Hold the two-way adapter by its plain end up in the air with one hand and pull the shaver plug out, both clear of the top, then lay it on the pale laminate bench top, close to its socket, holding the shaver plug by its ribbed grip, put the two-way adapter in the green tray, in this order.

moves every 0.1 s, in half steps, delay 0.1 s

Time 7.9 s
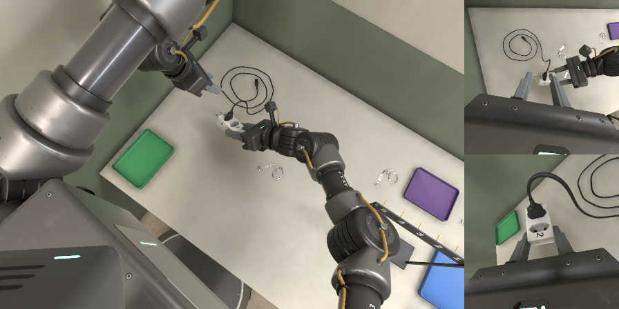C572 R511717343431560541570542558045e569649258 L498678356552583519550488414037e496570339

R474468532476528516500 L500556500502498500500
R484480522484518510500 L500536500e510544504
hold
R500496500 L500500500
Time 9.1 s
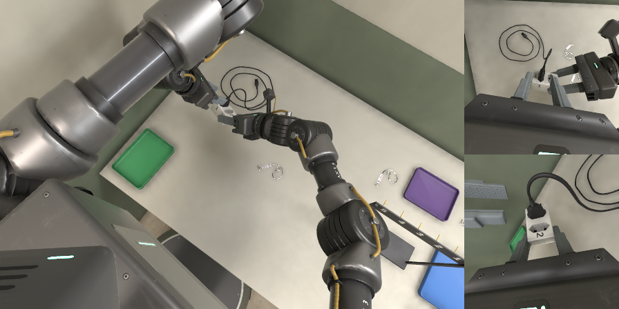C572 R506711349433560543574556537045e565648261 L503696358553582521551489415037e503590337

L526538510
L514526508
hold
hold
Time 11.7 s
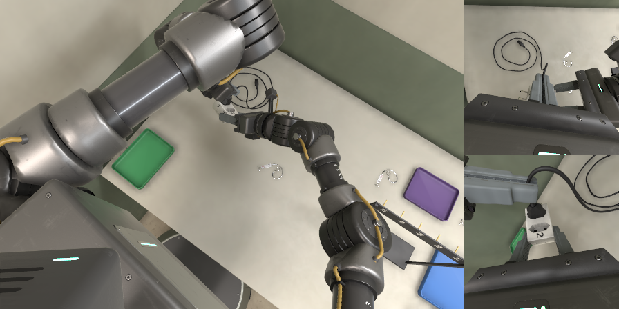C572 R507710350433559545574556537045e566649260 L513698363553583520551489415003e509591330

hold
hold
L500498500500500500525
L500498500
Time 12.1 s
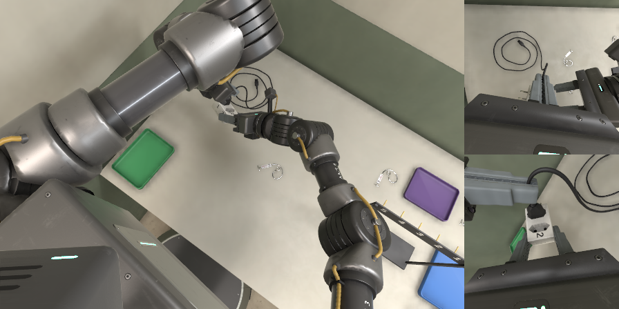C572 R506710350433559545574556537045e565648260 L513698363553583520551489415003e509591330

hold
hold
hold
hold
L494508494502500500500
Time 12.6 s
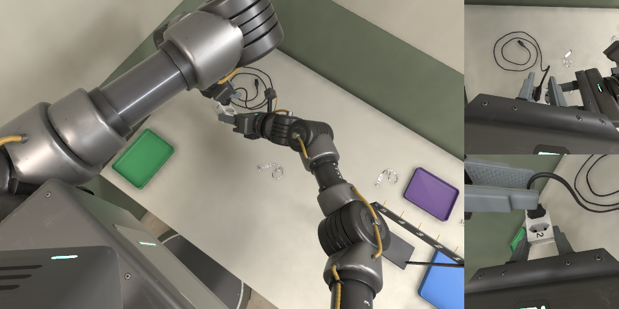C572 R506710349433559544574556537045e565648260 L513698363553582520551488415028e509591330

L486524488504502500500
L480534484504502500500
L480534486504502502500
L486522490504502502500
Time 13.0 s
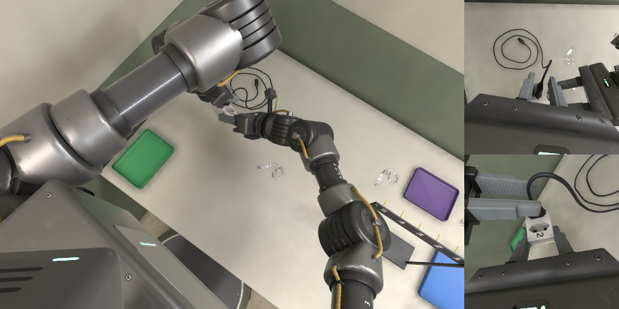C572 R506710349433559545574556537045e565648260 L511701361553582521550490414028e509595331

L492512494
hold
hold
L500500500500500500472
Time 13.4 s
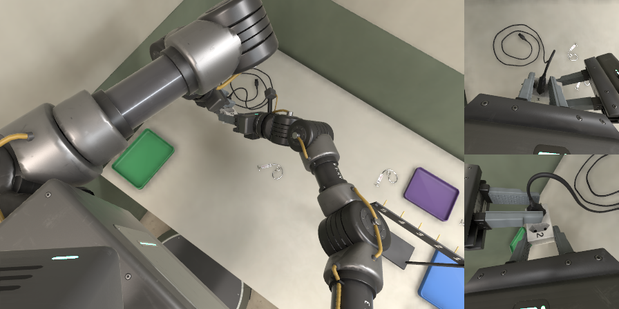C572 R506710349433559545574556537045e565648260 L509704360552582522550492414028e508598332

hold
hold
hold
L498498500
hold
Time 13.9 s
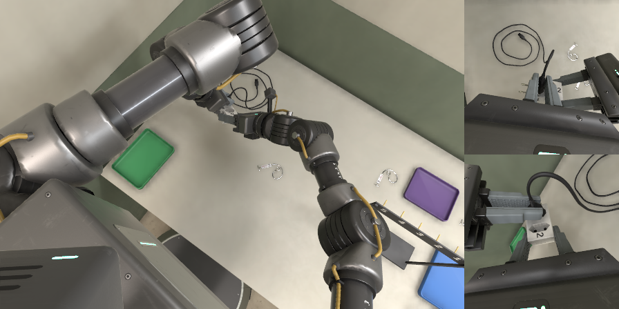C572 R506710350433559544574556537045e565648261 L509704360552582522550492414013e508598332

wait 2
L502496502
L504494502
L504492502
L504492502
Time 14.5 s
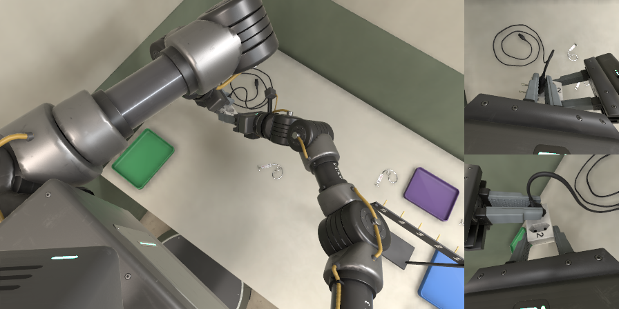C572 R506710350433559545574556537045e565648260 L509704360552582522550492414013e509597331

L504492504
L504490504
L504490504
L504490504
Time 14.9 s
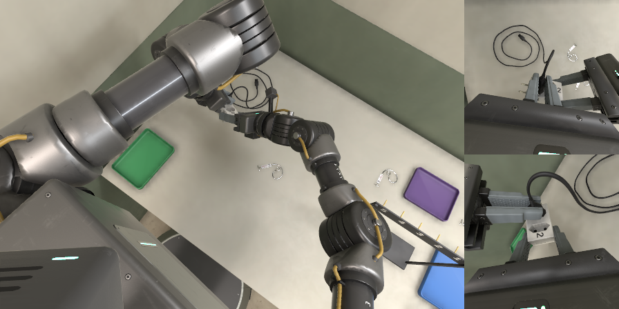C572 R507709350433558546574556537045e566648260 L509703360552583522549492413013e509597331

R498508494498498498500 L506488504
L506488504
hold
hold
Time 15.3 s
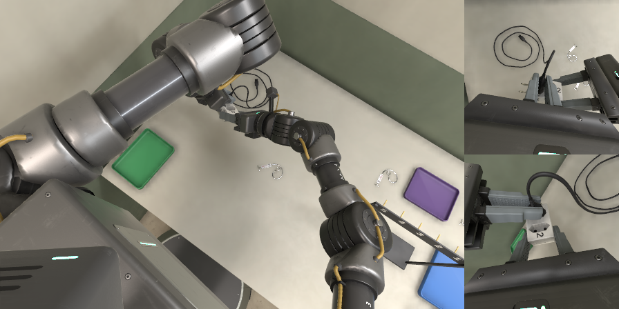C572 R507709351433558547574556538045e566649260 L510703361552583522550492413013e509596331

L506488504
L508486504
L510486504
L510486504
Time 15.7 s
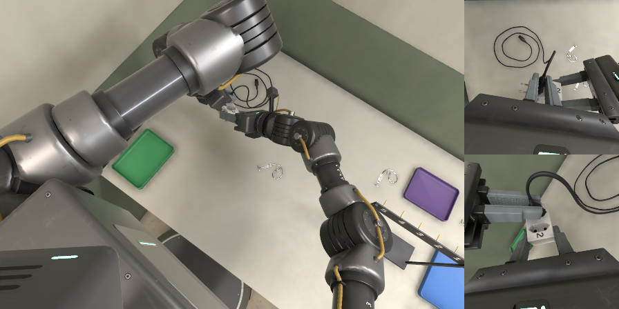C572 R507709351433557547574556538045e566649260 L510702361551583522550492413013e509595330

L510484506
L510484506
L510482508
hold
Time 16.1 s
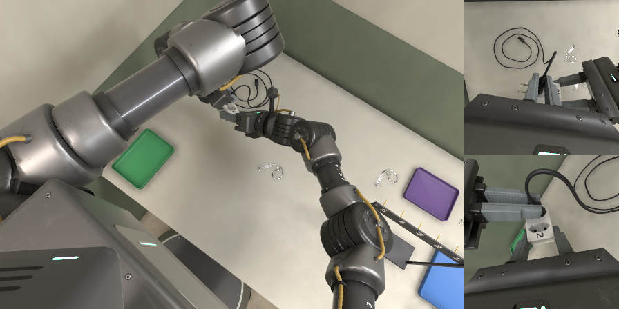C572 R507709351433558547574556537045e566649260 L511701361551583522549492413013e510594329

L506486506
R496500498 L500496500500500498500
hold
hold
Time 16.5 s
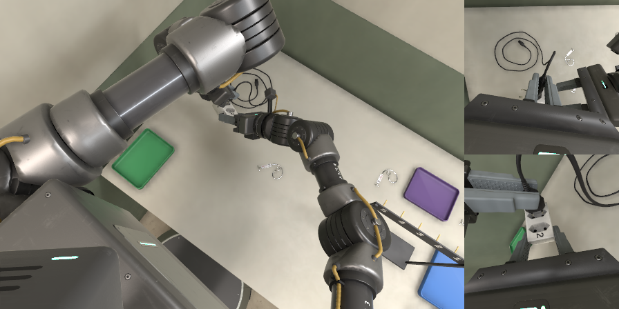C572 R507710349433559545574556537045e565648260 L512699362553582522550492414013e510593329

hold
L502498500
L504494502
L506490504
L506486504
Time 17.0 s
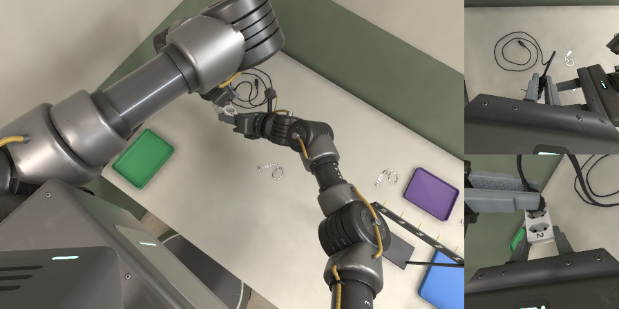C572 R506710350433559545574556537045e565648260 L512699362553582522550492414013e510592330

L508484506
L508484506
L506488504
hold
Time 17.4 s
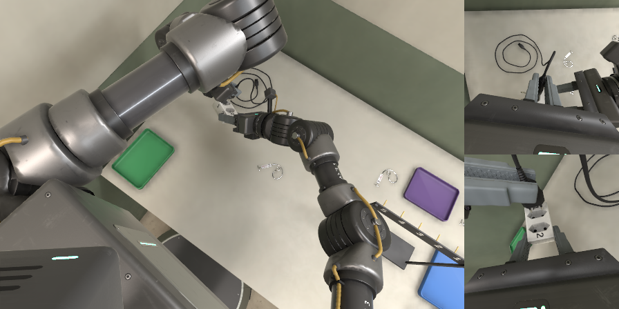C572 R506710350433559545574556537045e565648260 L514696363553582522550492414013e510590329

hold
hold
R512504468500484500500 L480498484494506506500
R522510436498470498500 L460498468490514514500
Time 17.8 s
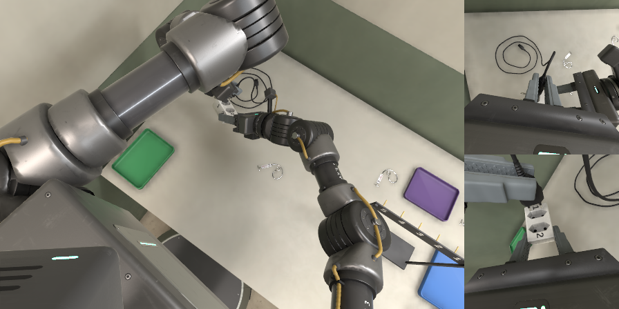C572 R506710349433559544574556538045e565648260 L514695363553582522549492413013e510589328

R532514416496462498500 L452514458484522520500
R530514414496460498500 L458536456480524524500
R530514414496458500500 L464554458478526526500
R530516414496458498500 L468560464478528526500
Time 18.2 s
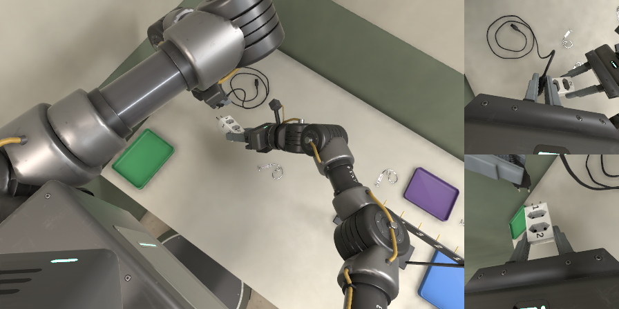C572 R512713334425561526564555554045e572646259 L505699356543590506538488409013e509590330

R532516414496458498500 L472562466478528526500
R532514414496460498500 L474562468478528526500
R534514414498460498500 L476564468478526526500
R532512418498462498500 L478566472480526526500
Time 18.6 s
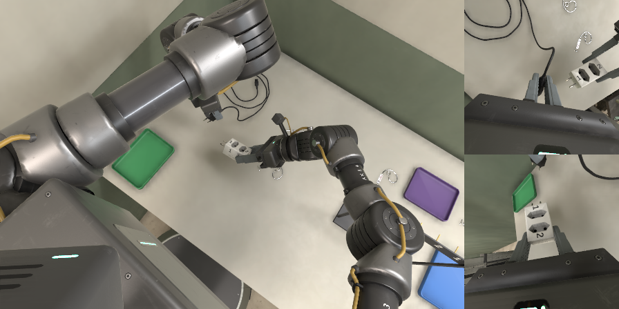C572 R518716318422562504548556568045e576641259 L500712349526595485524479405013e510599330

R522508444498472500500 L480566474480528526500
L484566478478528526500
R500500494498496500500 L486566482478528526500
L490566486480526524500
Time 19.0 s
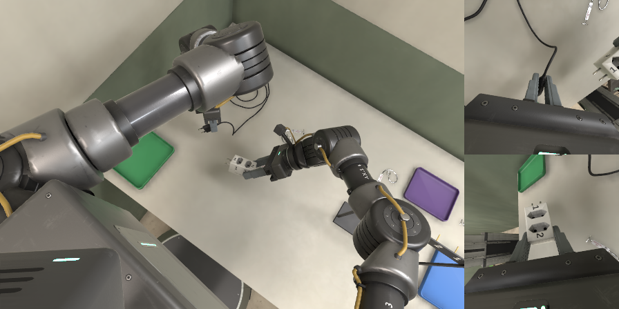C572 R522717309422562492537556574045e577639260 L497724344505595468511468406013e509611329

L494566490484520520500
L500562494490514514500
L502552498494508506500
L504538500
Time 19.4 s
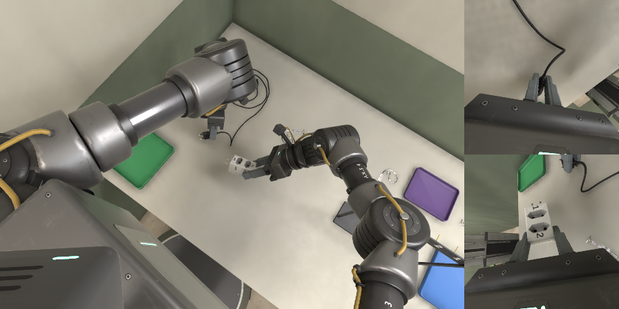C572 R522717309422563491537557574045e577638260 L496737343489591459503460409013e504624332

L502522502
L502510500502500500519
hold
hold
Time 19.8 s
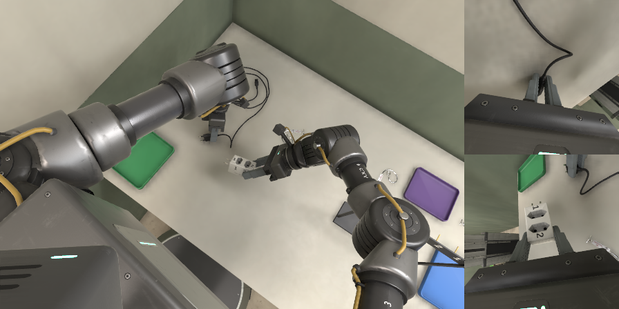C572 R521717309422563491537557573045e577638260 L496741343488591459503459409015e501629333

hold
hold
hold
L500484500500500500517
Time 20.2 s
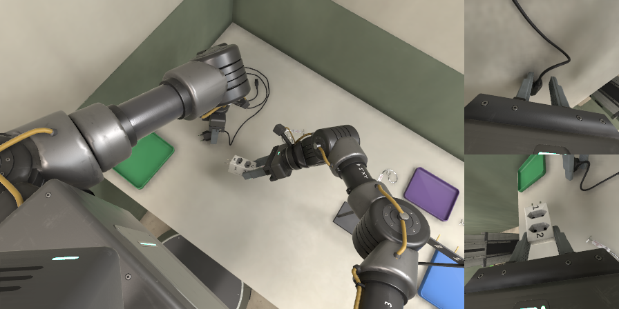C572 R521717309422563491537557573045e577638260 L496741343488591460503460409032e502629333

L502468498
L506452498
L510442494
L520426494
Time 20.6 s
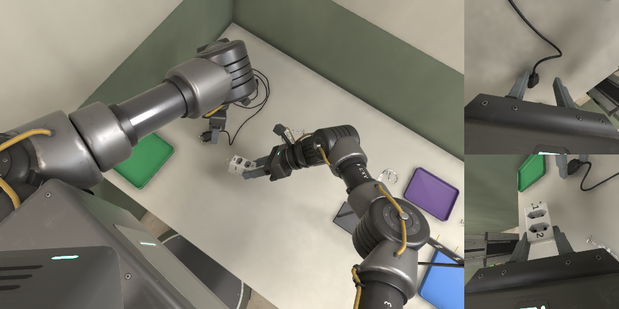C572 R521717309422562491537557573045e577638260 L497735343488591460503460408049e504625332

L530416490498500500500
L542412486
L552414482
L562420478
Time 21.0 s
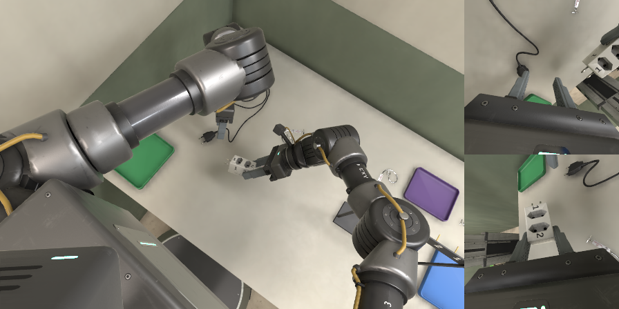C572 R521717309422562491537557573045e577638260 L503719341489591459503459409049e510612328

L562430480
L542456486
L518482494
L502498498
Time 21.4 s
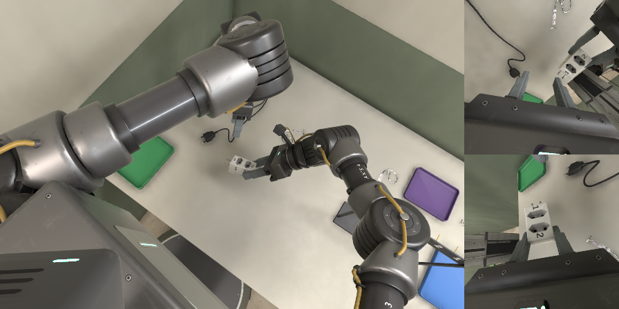C572 R522717309422562491537557574045e577638260 L513707338488591459503459409049e515601322

hold
hold
hold
hold
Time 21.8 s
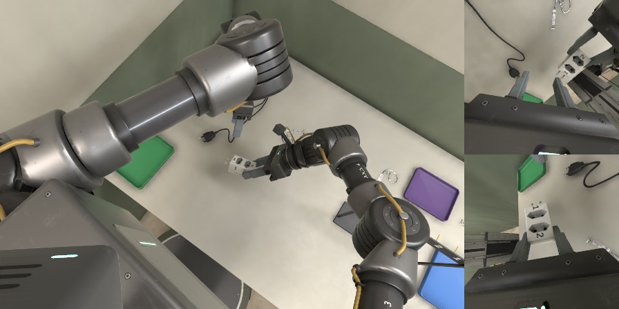C572 R521717309422563491537557573045e577638260 L513707338488590459503459409049e515601322

B500500505
B500500518
B500500536
R496500502 L494500502 B500500552
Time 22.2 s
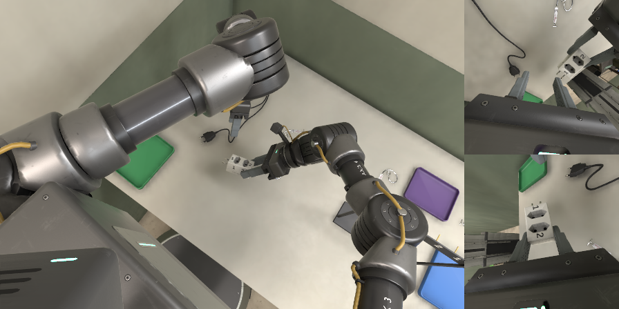C572 R519717310423562489535557575045e576638262 L510707339490590459506459409049e513601323

B500500562
R494500502 L494500502 B500500563
B500500557
B500500544
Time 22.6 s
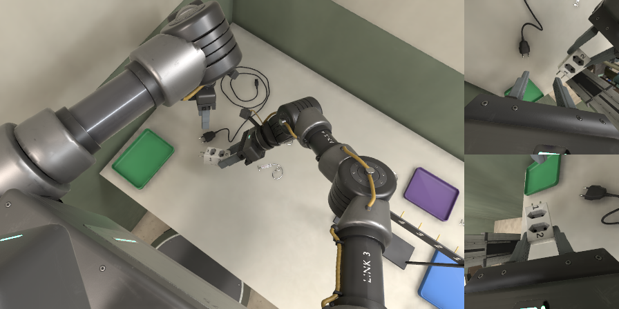C572 R501717318426563475522557580045e567638279 L487707344497590457521459411049e495601328

B500500527
R506498498 L506500498
hold
hold
